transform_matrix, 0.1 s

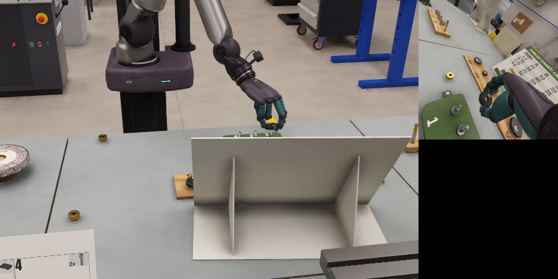R 447 371 99, 15 13 -98, 73 66 20, 33, tips 15 23 124, 24 72 125, 6 71 125, -10 43 56, -22 42 51. Base. Camera 1657 86 699, -88 8 -47, 9 100 0
matrix: -0.671 0.726 0.149 0.447 0.742 0.658 0.131 0.371 -0.003 0.199 -0.980 0.099; gripper: 0.033; thumb: 0.015 0.023 0.124; index: 0.024 0.072 0.125; middle: 0.006 0.071 0.125; ring: -0.010 0.043 0.056; little: -0.022 0.042 0.051
base: 0.000 0.000 0.000

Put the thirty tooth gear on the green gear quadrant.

matrix: -0.721 0.692 0.033 0.407 0.693 0.720 0.038 0.383 0.002 0.051 -0.999 0.092; gripper: 0.019; thumb: 0.016 0.038 0.121; index: 0.023 0.063 0.124; middle: 0.006 0.064 0.123
